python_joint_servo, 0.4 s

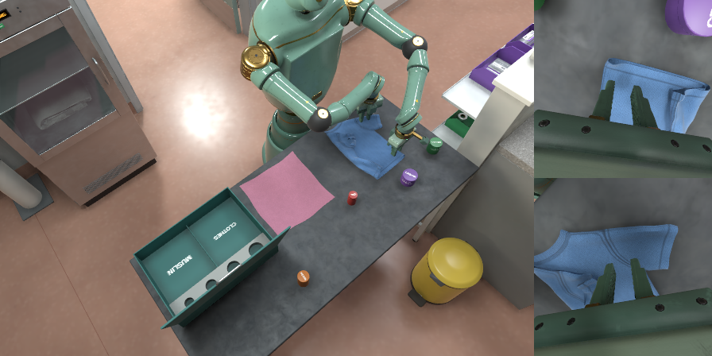R joints 78 -5 -95 91 105 -106 150, 350 99 58, 1 -1 -100, 33 94 -1, 23. L joints 88 14 -102 69 112 -87 84, 549 82 43, 0 0 -100, 5 -100 0, 25. Torso joints 333. Base. Camera 981 -820 1398, -43 26 -86, 62 78 -8
right.servo_j([1.370, -0.086, -1.663, 1.584, 1.828, -1.853, 2.623])
right.gripper.move(0.023)
left.servo_j([1.532, 0.253, -1.784, 1.198, 1.955, -1.520, 1.466])
left.gripper.move(0.025)
torso.move(0.333)
base.move(0.000, 0.000, 0.000)

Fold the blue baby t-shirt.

right.servo_j([1.348, -0.315, -1.656, 1.234, 1.808, -1.805, 2.661])
left.servo_j([1.525, 0.290, -1.764, 1.175, 1.959, -1.531, 1.361])
